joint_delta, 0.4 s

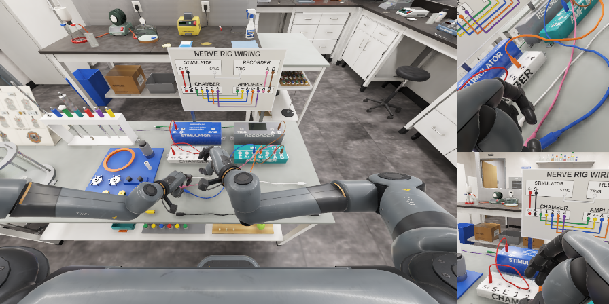R joints 44 45 -85 131 -19 -66 125, 429 88 211, 25 61 -75, 96 -5 28, 27, tips 16 25 123, 25 68 124, 6 69 125, -13 40 67. L joints 57 79 -117 119 -33 -34 121, 427 192 23, 12 -6 -99, -92 37 -13, 9, tips 18 -29 108, 26 -64 109, 6 -44 75, -13 -40 66. Torso joints 715. Base. Head 0 52. Camera 126 1 663, 62 0 -79, 0 -100 0

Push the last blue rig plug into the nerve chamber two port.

R496496499501494502503501t500500500i501500500m500500500r500500500 L495495503494496499504501t500500500i499499499m500500500r500500500 B500500500
